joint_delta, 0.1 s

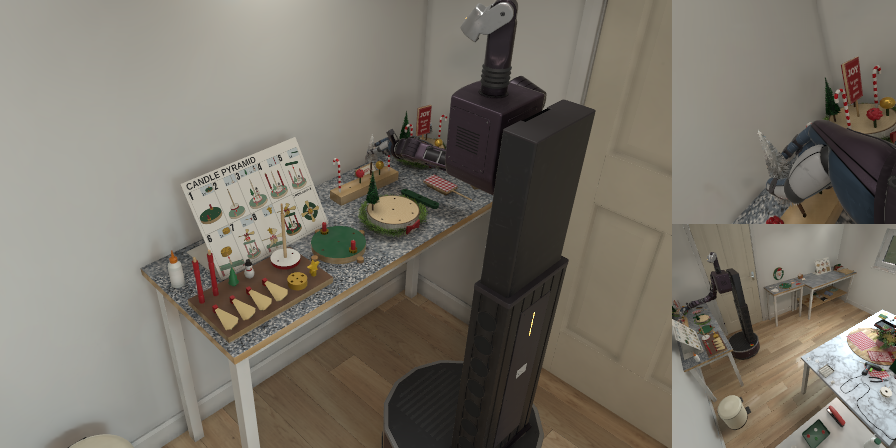R joints 17 17 -21 84 -25 -39 124, 622 -175 935, 77 43 -47, 49 -87 0, 13, tips 13 21 105, 13 56 105, 6 37 53, -8 34 48, -18 34 44. Torso joints 786. Base. Camera -744 1185 1949, 62 -54 -57, -66 -75 -1

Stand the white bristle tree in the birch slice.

R463578467626597469460487t500510498i501490497m500501499r499501499l500501499 B500500500
